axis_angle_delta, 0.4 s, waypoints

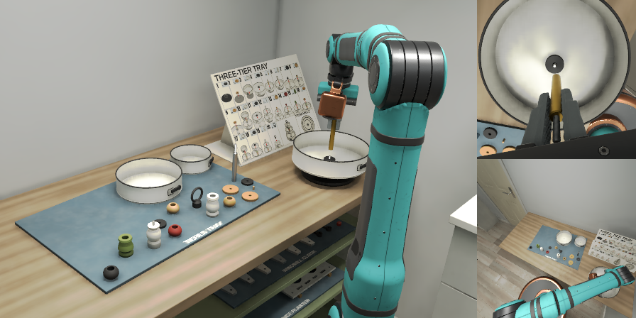R 618 3 921, 0 0 -100, -26 -97 0, 13. Camera -835 310 1497, 90 -2 -43, 0 -100 4

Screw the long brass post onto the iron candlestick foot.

position: 1.2 -0.3 -1.8; gripper: 0.0
